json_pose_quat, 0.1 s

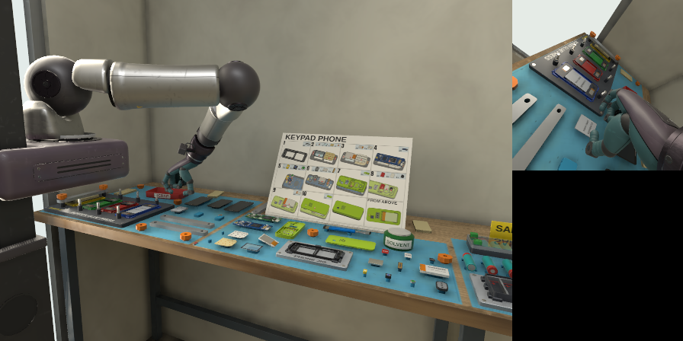R 472 48 859, 0 0 -100, -2 100 0, 26, tips 17 19 106, 17 75 108, 6 44 74, -10 40 66, -22 40 59. Base. Camera -368 -639 1130, 89 43 -17, 44 -90 2
{"arm": {"position": [0.472, 0.048, 0.859], "rotation": [0.002, -0.012, 1.000, 0.001], "gripper": 0.026, "thumb": [0.017, 0.019, 0.106], "index": [0.017, 0.075, 0.108], "middle": [0.006, 0.044, 0.074], "ring": [-0.010, 0.040, 0.066], "little": [-0.022, 0.040, 0.059]}, "base": [0.000, 0.000, 0.000]}

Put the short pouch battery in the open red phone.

{"arm": {"position": [0.472, 0.048, 0.851], "rotation": [0.001, -0.008, 1.000, 0.001], "gripper": 0.022, "thumb": [0.017, 0.022, 0.106], "index": [0.017, 0.072, 0.107], "middle": [0.006, 0.043, 0.074], "little": [-0.021, 0.040, 0.058]}}
